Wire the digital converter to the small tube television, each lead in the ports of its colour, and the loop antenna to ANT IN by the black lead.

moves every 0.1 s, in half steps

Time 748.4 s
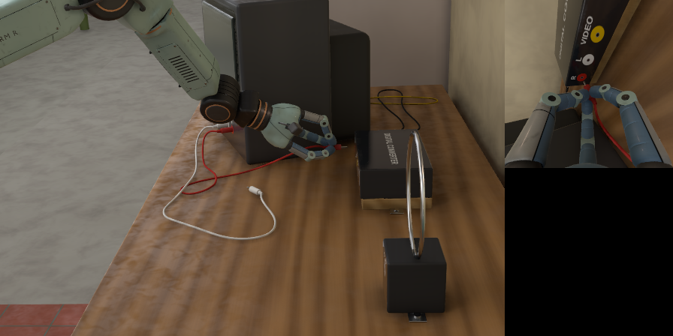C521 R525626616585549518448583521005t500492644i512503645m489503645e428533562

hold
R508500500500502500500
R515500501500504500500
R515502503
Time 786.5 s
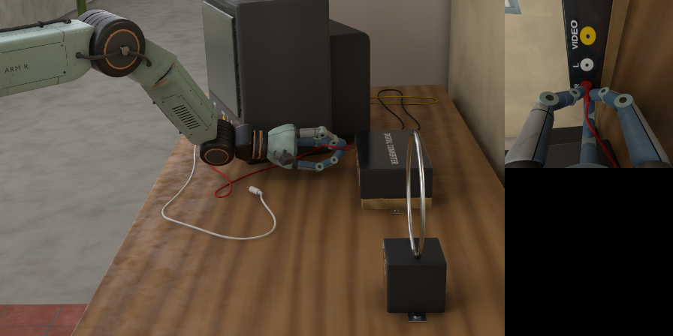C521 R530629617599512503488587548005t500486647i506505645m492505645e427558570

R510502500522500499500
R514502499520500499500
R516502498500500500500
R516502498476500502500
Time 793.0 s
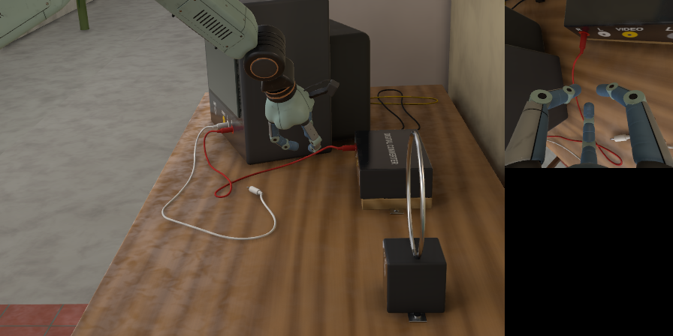C521 R512620605526583549465555424028t500478646i519511646m481511646e432518541

R493500477492462502500
R494500473490462502500
R493502469492462502500
R491504463493462504500
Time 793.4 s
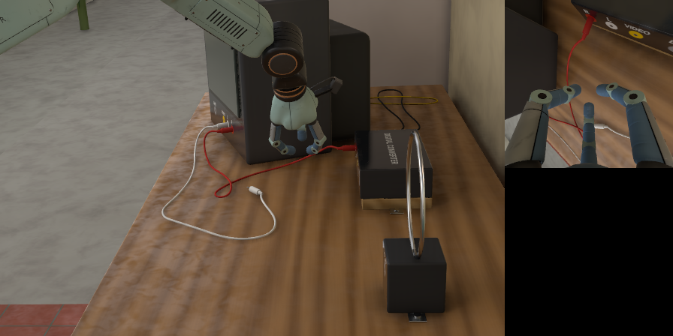C521 R510620599511587549489550414028t500478646i519511646m481511646e435520538

R490504457495462505500
R487506454497462507500
R485508454504462507500
R484512457510464508500
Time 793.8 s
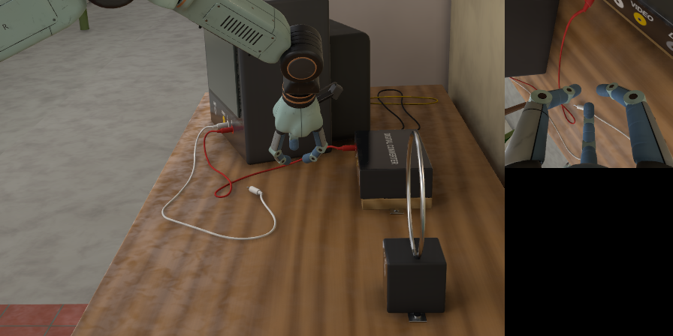C521 R506621589493587548511549414028t500478646i519511646m481511646e438525533

R483514465521472509500
R483518473527478510500
R485518479533482509500
R483522481535484510500
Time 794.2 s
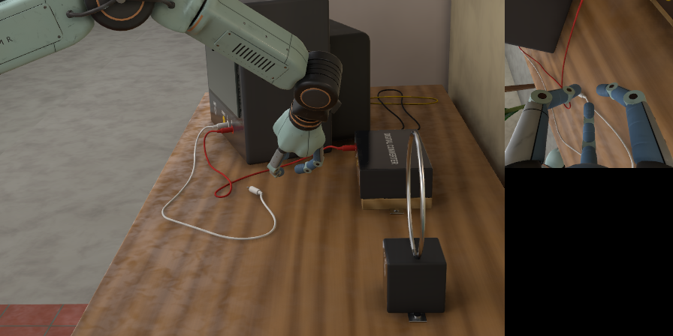C521 R502624583478576561523565428028t500478646i519511646m481511646e443533527

R480524476533484511500
R474526467531482509500
R474522467525482509500
R478516474516484507500
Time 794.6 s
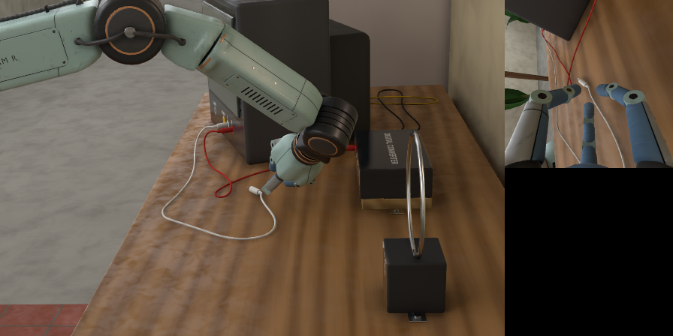C521 R497628578465559573526581447028t500478646i519511646m481511646e447544521

R487510487
R495504497502498501500
hold
R500500500
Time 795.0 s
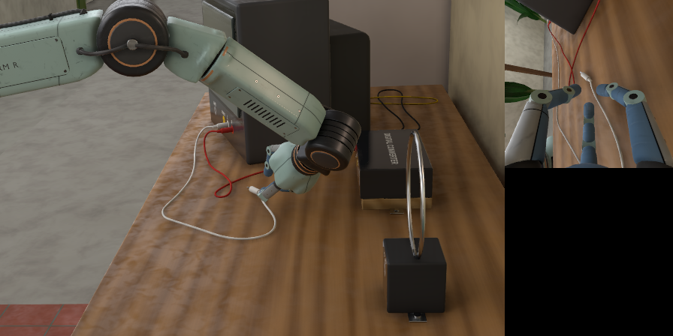C521 R495630576461556573526583451028t500478646i519511646m481511646e448547519

R499500502500498500500
R489502521500492500500
R478506544500486500500
R469508561500482500500
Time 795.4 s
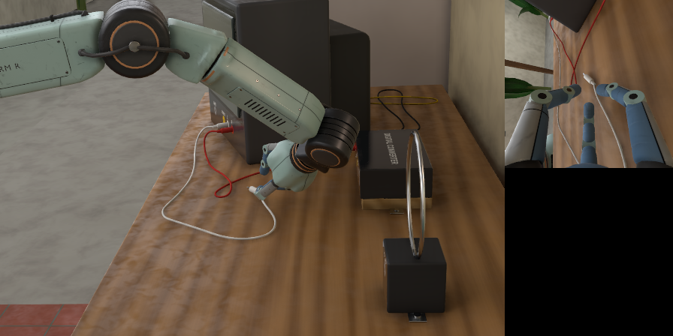C521 R492630580457556571529583452028t500478646i519511646m481511646e447548523

R469510561500482500500
R476516545500486500500
R488520526500492500500
R495524512500496500500
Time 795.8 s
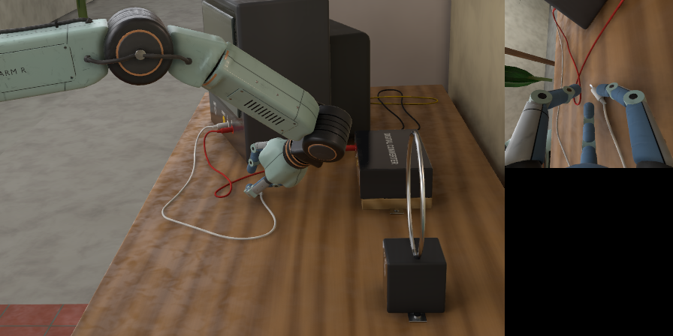C521 R487633590450556566534583456028t500478646i519511646m481511646e447553529

R499524502
R500514500
hold
R500502500m500502501
